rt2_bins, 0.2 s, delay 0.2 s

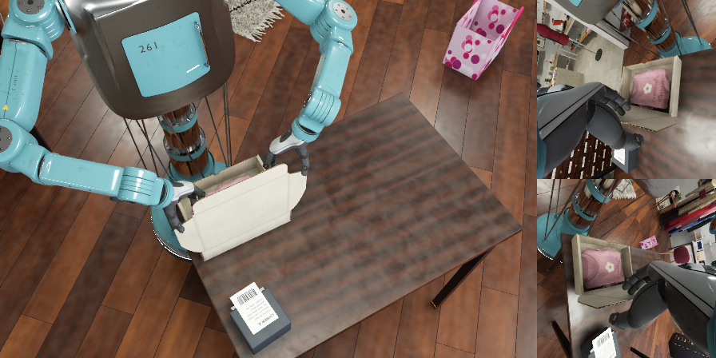R 470 -129 272, 37 0 -93, -54 81 -22, 51, tips 15 14 124, 21 80 126, 4 80 125. L 475 150 272, 37 0 -93, 58 79 23, 52, tips 15 -13 125, 21 -80 126, 4 -81 125. Base. Camera 1041 -193 1334, -46 23 -86, 48 88 -2

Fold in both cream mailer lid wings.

0 129 128 117 127 127 128 118 128 128 128 128 128 128 128 128 128 129 127 117 127 127 128 116 128 128 128 128 128 128 128 128 128 128 128 128
